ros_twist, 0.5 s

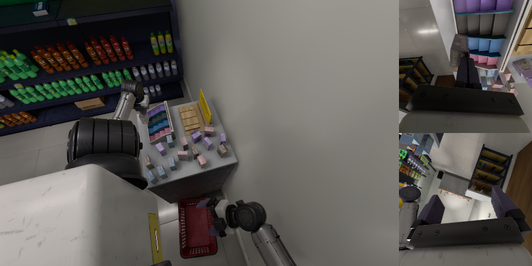R 210 72 241, -71 19 -68, 18 -88 -44, 94. L 22 673 190, 0 -1 -100, 96 -26 1, 1. Base. Head 74 60. Camera 178 64 895, 13 48 -87, 96 -27 0

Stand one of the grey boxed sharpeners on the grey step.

right_twist: {linear: {x: 0.000, y: 0.000, z: 0.000}, angular: {x: 0.00, y: 0.00, z: 0.00}}
right_gripper: {position: 0.094}
left_twist: {linear: {x: 0.018, y: 0.056, z: -0.033}, angular: {x: 0.00, y: 0.01, z: 0.49}}
left_gripper: {position: 0.001}
cmd_vel: {linear: {x: 0.000, y: 0.000}, angular: {z: 0.000}}
head: {pan: 0.00, tilt: 0.00}
